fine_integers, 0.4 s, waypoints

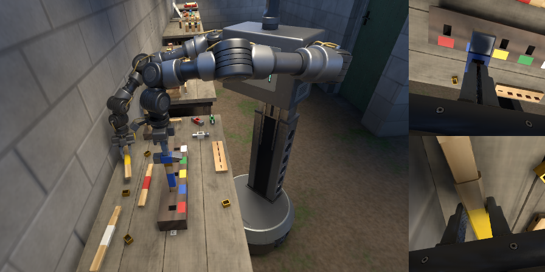R 588 -456 43, 16 20 -97, -89 44 -5, 29. L 566 -67 290, 0 0 -100, -65 -76 0, 4. Base. Camera 878 505 818, -54 -60 -59, -72 69 -5
58774,-45609,4330,-15348,24579,1277,2929,56559,-6691,29028,-29458,10916,24,359,0,0,0

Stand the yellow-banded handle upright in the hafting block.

58556,-44206,8657,-17733,21907,-1117,0,56527,-6673,28903,-29463,10926,52,2259,3,0,-1
